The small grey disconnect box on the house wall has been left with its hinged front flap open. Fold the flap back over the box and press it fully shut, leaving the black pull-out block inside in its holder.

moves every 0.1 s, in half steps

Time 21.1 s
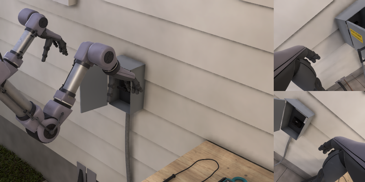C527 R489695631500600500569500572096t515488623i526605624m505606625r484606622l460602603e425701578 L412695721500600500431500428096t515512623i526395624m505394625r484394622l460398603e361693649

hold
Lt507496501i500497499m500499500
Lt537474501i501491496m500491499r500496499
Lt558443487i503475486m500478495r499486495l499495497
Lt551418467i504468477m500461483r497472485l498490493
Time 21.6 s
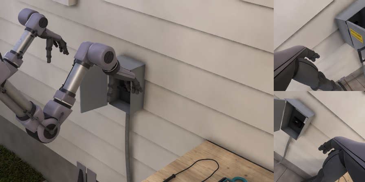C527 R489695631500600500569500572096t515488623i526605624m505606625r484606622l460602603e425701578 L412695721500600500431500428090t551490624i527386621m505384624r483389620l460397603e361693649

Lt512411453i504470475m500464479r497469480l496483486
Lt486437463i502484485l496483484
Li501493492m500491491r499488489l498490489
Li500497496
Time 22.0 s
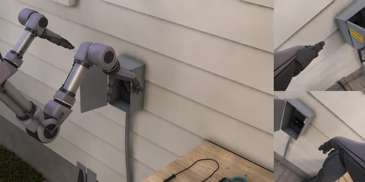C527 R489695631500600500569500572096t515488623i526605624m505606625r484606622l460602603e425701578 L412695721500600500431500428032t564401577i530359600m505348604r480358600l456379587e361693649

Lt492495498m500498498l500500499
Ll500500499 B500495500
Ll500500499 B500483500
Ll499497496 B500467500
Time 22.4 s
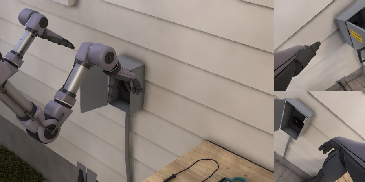C527 R490695630500600500569500572096t515488623i526605624m505606625r484606622l460602603e426701577 L413695720500600500431500428028t556397575i530360601m505346602r480355598l457382590e363693647

B500452500
B500444500
B500444500
B500451500
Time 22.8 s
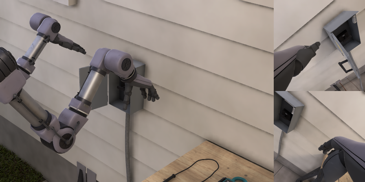C527 R506695614500600500569500572096t515488623i526605624m505606625r484606622l460602603e442701562 L429695704500600500431500428028t556396575i530360601m505346602r480355598l456380589e378693632

B500463500
B500479500
hold
hold
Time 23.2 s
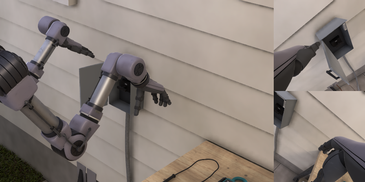C527 R514695607500600500569500572096t515488623i526605624m505606625r484606622l460602603e449701555 L437695697500600500431500428028t556396575i530360601m505346602r480355598l456380589e386693625

hold
hold
hold
hold
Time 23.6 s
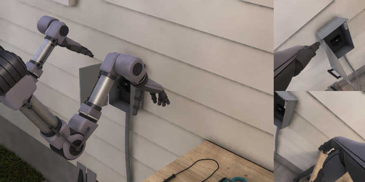C527 R513695608500600500569500572096t515488623i526605624m505606625r484606622l460602603e449701555 L436695698500600500431500428028t556396575i530360601m505346602r480355598l456380589e385693625

L497502503500502500500
L487512512501512496500
L473522522503522493500
L462530528506530489500
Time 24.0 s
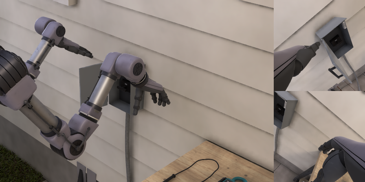C527 R513695608500600500569500572096t515488623i526605624m505606625r484606622l460602603e449701555 L434698700502600501425502434028t556396575i530360601m505346602r480355598l456380589e380695629

L459532529507534488500
L462534526505536487500
L463536525505538487500
L467536520506538485500
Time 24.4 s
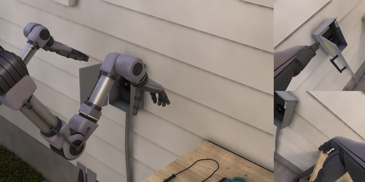C527 R513695608500600500569500572096t515488623i526605624m505606625r484606622l460602603e449701555 L426704706511599504411512455028t556396575i530360601m505346602r480355598l456380589e361702638

L470536517506536485500
L472536513505536487500
L477536511505536487500
L481532506505534487500
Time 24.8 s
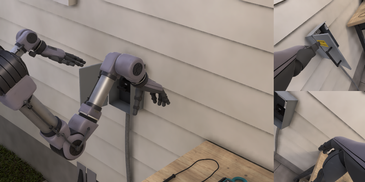C527 R513695608500600500569500572096t515488623i526605624m505606625r484606622l460602603e449701555 L421712709522598503404522481028t556396575i530360601m505346602r480355598l456380589e343703646

L487528500504528489500
L504518482503516493500
L523508466
L533500457
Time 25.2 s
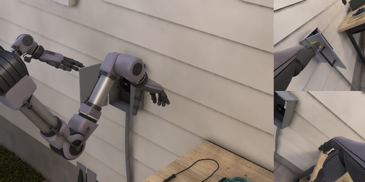C527 R513695608500600500569500572096t515488623i526605624m505606625r484606622l460602603e449701555 L422715706527596502404527494028t556396575i530360601m505346602r480355598l456380589e339704646

L536498456
L545500449
L558500443
L572502444
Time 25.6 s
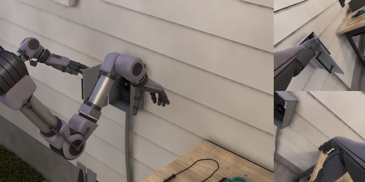C527 R513695608500600500569500572096t515488623i526605624m505606625r484606622l460602603e449701555 L431715695527596502404527493028t556396575i530360601m505346602r480355598l456380589e350707635

L579500455i500496495
L582498471499502502500
L582498482
L577500493i500498497
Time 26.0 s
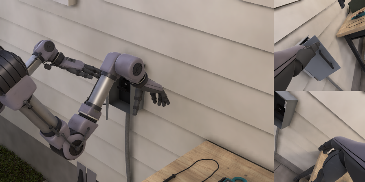C527 R513695608500600500569500572096t515488623i526605624m505606625r484606622l460602603e449701555 L447715688527596501404527494029t556396575i530359600m505346602r480355598l456380589e368703627

L566500499i500500499
L552500505
L538498506i500500499r500499499
L528500506i500499499r500500499
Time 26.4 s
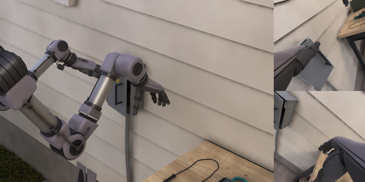C527 R513695608500600500569500572096t515488623i526605624m505606625r484606622l460602603e449701555 L459715688526596501404526494027t556396575i530361603m505346602r480355598l456380589e377698627

L521500508i501496495
L517500511
L515500512
L512500513r500499500
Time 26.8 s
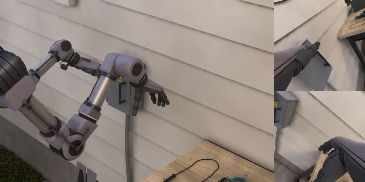C527 R512696607500600500569500572096t515488623i526605624m505606625r484606622l460602603e449701555 L462715689528596502404528495028t556396575i530360601m505346602r480358600l456380588e378696629

Lr500499499
L509500510r500497498
Lr500495495
L502502507r499494494
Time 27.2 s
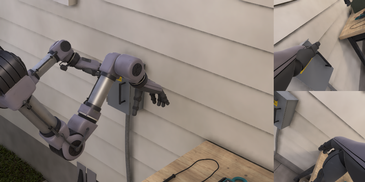C527 R512696607500600500569500572096t515488623i526605624m505606625r484606622l460602603e449701555 L462715689530596503405530496028t556396575i530360601m505346602r480360603l456380588e378697629

L474500496r499493491
L438498483r499493491
L405502468r500498497
L391504461r500501502
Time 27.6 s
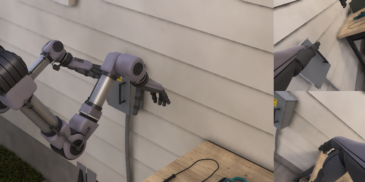C527 R513695608500600500569500572096t515488623i526605624m505606625r484606622l460602603e449701555 L451715686528596502404528494028t556396575i530360601m505346602r480353594l456380588e371702625

L391502461r500502503
L400500465
L434500475r500501501
L474500490
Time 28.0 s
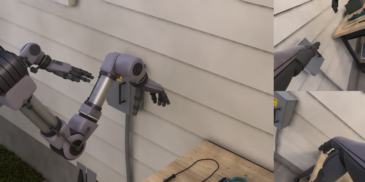C527 R513695608500600500569500572096t515488623i526605624m505606625r484606622l460602603e449701555 L432715680527596502404527494028t556396575i530360601m505346602r480355597l456380588e356709619

hold
L500500500
L498502499500500500500
hold
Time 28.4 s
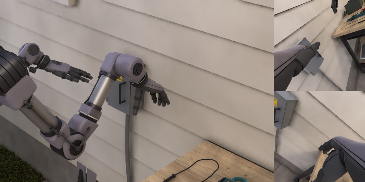C527 R513695608500600500569500572096t515488623i526605624m505606625r484606622l460602603e449701555 L432715680527596502404527494028t556396575i530360601m505346602r480355597l456380588e355710620

hold
hold
hold
hold
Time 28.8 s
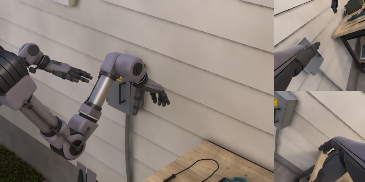C527 R513695608500600500569500572096t515488623i526605624m505606625r484606622l460602603e449701555 L432715680527596502404527494028t556396575i530360601m505346602r480355597l456380588e355710619

hold
hold
hold
hold
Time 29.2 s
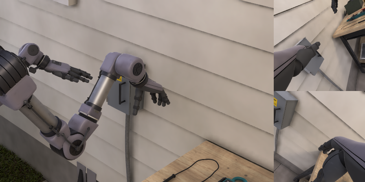C527 R513695608500600500569500572096t515488623i526605624m505606625r484606622l460602603e449701555 L432715680527596502404527494028t556396575i530360601m505346602r480355597l456380588e355710619

done
